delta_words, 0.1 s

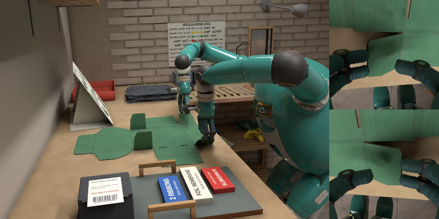R 82 411 1393, 3 99 -15, -16 15 98, 33, tips 0 -22 129, 12 27 133, -12 27 133. L 130 408 1085, -1 99 15, -16 -15 97, 31, tips 0 22 129, 12 -26 132, -12 -26 132. Base. Camera 455, -1 27 96, 100 3 0

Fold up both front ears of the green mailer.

R right 4 up 16 near 29 tipnear 4 close 9t500500499i500490497m500490497 L left 5 up 16 away 28 tipaway 3 close 9t500500500i500509497m500509497 B500500500
